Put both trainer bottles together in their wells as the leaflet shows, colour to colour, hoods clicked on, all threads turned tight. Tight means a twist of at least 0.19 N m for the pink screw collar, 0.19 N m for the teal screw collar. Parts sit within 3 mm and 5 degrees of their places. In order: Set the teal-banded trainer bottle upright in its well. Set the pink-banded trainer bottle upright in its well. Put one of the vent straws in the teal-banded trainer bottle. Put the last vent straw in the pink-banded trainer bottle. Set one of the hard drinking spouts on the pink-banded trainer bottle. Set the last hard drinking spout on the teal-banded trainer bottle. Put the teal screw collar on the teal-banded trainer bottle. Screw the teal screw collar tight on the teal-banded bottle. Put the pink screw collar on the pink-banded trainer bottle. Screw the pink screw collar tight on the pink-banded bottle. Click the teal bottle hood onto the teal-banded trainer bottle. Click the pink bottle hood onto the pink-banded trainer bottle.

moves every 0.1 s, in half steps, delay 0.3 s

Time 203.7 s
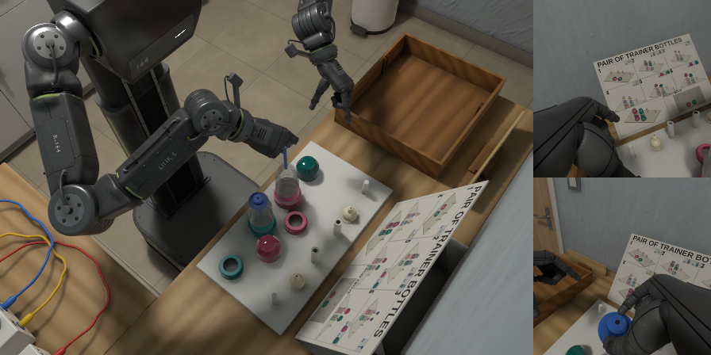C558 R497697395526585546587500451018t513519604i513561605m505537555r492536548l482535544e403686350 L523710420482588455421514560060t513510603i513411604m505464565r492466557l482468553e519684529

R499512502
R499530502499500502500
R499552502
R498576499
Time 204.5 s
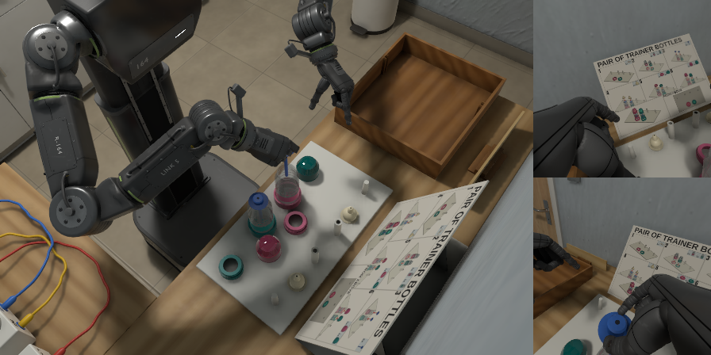C558 R497711395525585546588500452018t513519604i513561605m505537555r492536548l482535544e400692353 L523710420482588455421514560061t513510603i513411604m505463563r492466556l482467550e519684529

R497566500500500500500t501509498i501491498m500500499r500500499l500500499
R497546500t501507499i501493499
R499528502t500505499i500496499
R499516502t500502500i500498500m500500501r500499501l500499501
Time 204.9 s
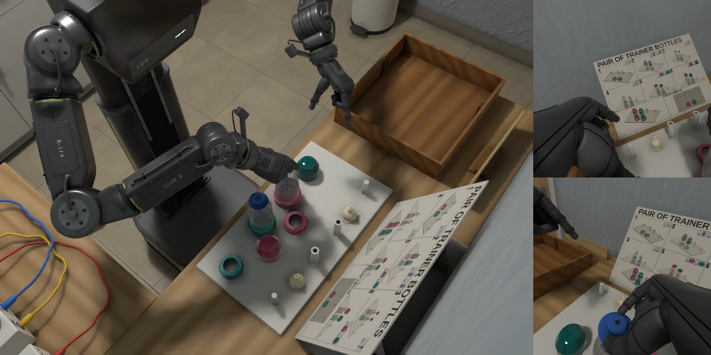C558 R497724395525585546588500452018t513519604i513561605m505537554r492536548l482535544e396698356 L523710420482588455421514560061t513510603i513411604m505463563r492466556l482467550e519684529

Rt500497500i500503500m500500505r500499504l500499503
R497500500t500493500i500506500m500499507r500498507l501498506
Rt500493500i500507500m500499507l500499504
Rt499493500i499507500
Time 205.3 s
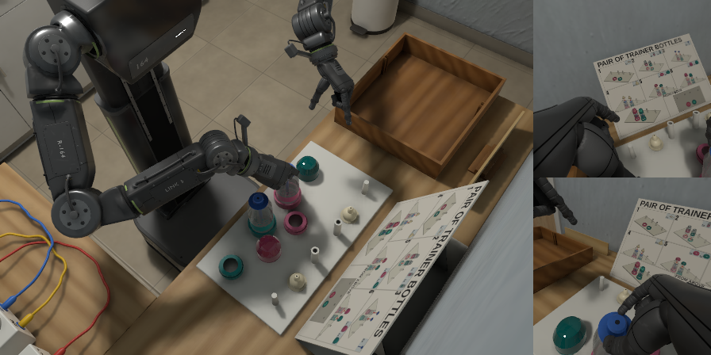C558 R497728395525585546588500452018t513518604i513561605m505537555r492535549l482534544e396699357 L523710420482588455421514560061t513510603i513411604m505463563r492466556l482467550e519684529

Ri500503500r500500502l500500502
Rt500499500i500501500m500501501
R497494500i500499500 L498500499t500493501i500503501
R494480495500502500500 L504516483500504503500t500487501i499508501
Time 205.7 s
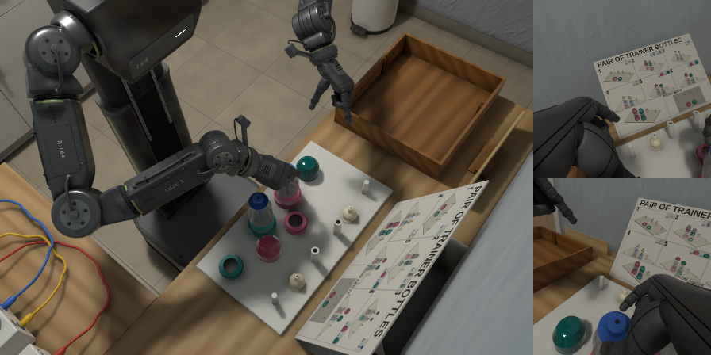C558 R497728395525585546588501452029t513511604i513568605m505536562r492534555l482533549e396699357 L523710420482588455421514560061t513510603i513411604m505463563r492466556l482467550e519684529

R488464487498504499500 L511534459502506504500t500484501i499511501
R473452467498510499500 L519554435502512507500t500488500i500513500
R459450446496514499500 L525566419502514507500t500495500i500506500
R443456425494520498500 L528574408503516508500t500497500i500506500
R430466409493524496500 L529580404503516508500i500504500
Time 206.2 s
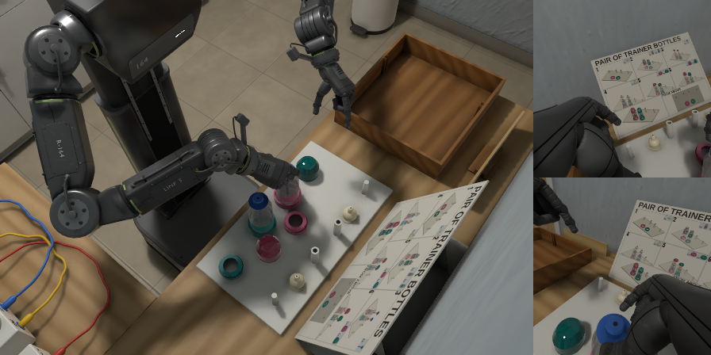C558 R495724393526586545586500450029t513511604i513567605m505537563r492534556l482533550e394697355 L525715414478587457423511562040t513495604i512422605m505463563r492466556l482467550e519688523

R424472401491528495500e403454478 L531580403503516508500
R421474396491528495500 L531582403503516508500
R421474396490530497500 L530580410503514508500
R421476398490530497500 L526578420502512507500
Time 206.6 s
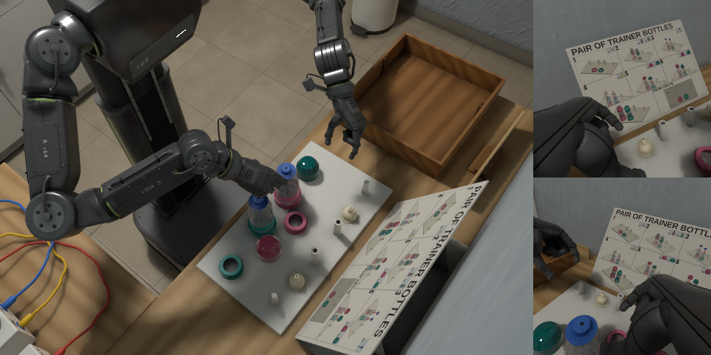C558 R487718381532586539580497440029t513511604i513567605m505537563r492534556l482533550e381691351 L529726401470587461428506569034t513493604i513428605m505463563r492466556l482467550e520694507

R423476400490528497500 L519568440502508504500
R426478405493526496500 L513554461500506503500
R435478416493524496500 L506534481
R448482432494520498500 L502516494
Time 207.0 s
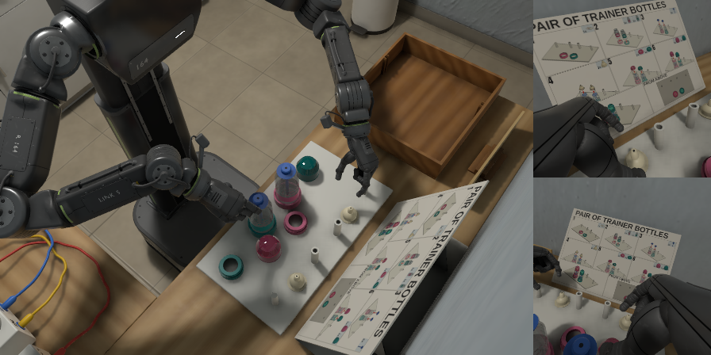C558 R472713360541587526567490426029t513511604i513567605m505537563r492534556l482533550e364682350 L534742384461586466435500576034t513492604i513429605m505463563r492466556l482467550e518697490

R467488459496514499500
hold
hold
hold
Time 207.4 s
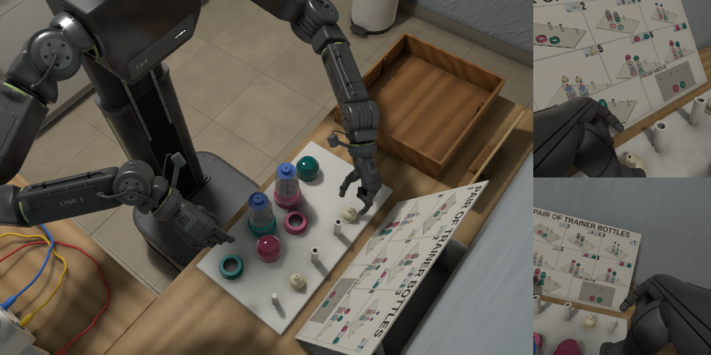C558 R463710346545587518557487419029t513511604i513567605m505537563r492534556l482533550e354673351 L535746382460585467436500577034t513492604i513429605m505463563r492466556l482467550e517698486

hold
hold
hold
L500498503
hold
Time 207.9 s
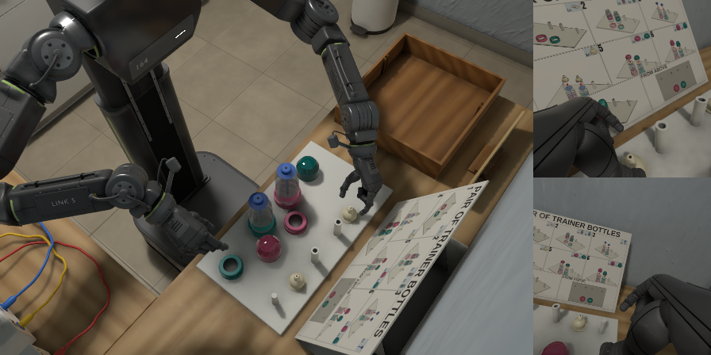C558 R462710346546587517556487418029t513511604i513567605m505537563r492534556l482533550e353673351 L535746382460585467436500577034t513492604i513429605m505463563r492466556l482467550e517698486

hold
L500498503
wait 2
L499514504
L499532504
L497550503e489510485
L499558502
L500552503
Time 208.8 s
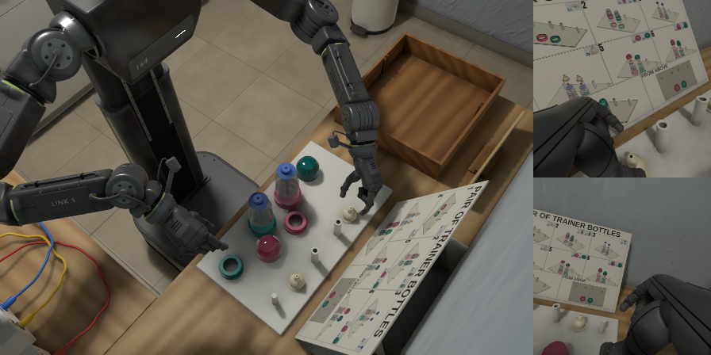C558 R462710346546587517556487418029t513511604i513567605m505537563r492534556l482533550e353673351 L535748382460585467436500577034t513492604i513429605m505463563r492466556l482467550e516699486

L500540503
L500522503
hold
hold
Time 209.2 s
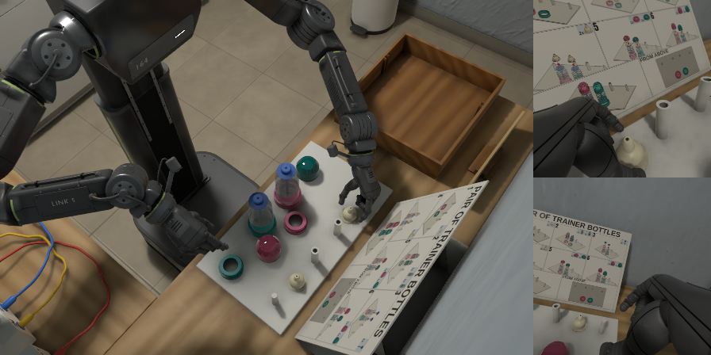C558 R462710346546587517556487418029t513511604i513567605m505537563r492534556l482533550e353673351 L535757382460585467436500577034t513492604i513429605m505463563r492466556l482467550e514701483

Lt500498500i500504500
Lt500496500i500506500
hold
Lt500496500i500505500
Lt500496500i500505500
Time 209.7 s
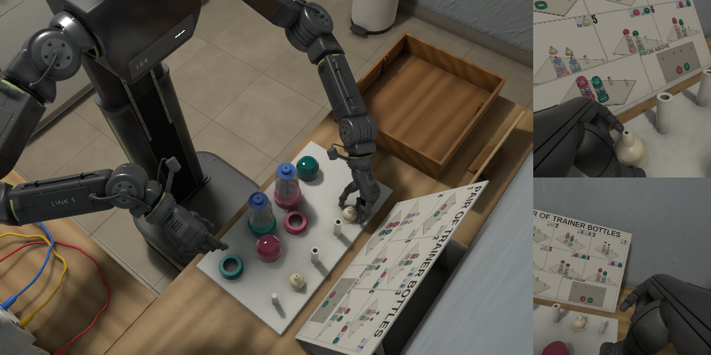C558 R462710346546587517556487418029t513511604i513567605m505537563r492534556l482533550e353673351 L535759382460585467436500577032t512492604i513431605m505463563r492466556l482467550e513701483

Lt500496500
Lt500496500i500504500
Lt500496500i500504500
Lt500496500i500504500
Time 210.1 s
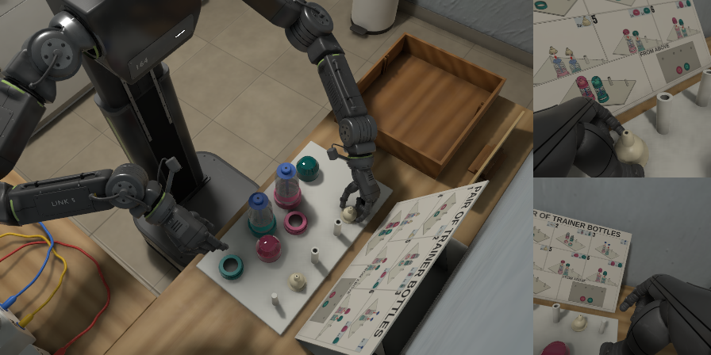C558 R462710346546587517556487418029t513511604i513567605m505537563r492534556l482533550e353673351 L535759382460585467436500577024t513487604i513437605m505463563r492466556l482467550e513701483

Lt500500499i500499500
Lt500495499i500504499m500500499r500500499l501500499
Lt500490498i501509498m500500497r500500497l501500498
L497496503t501487498i502513497
L492478506m500500497l501500498
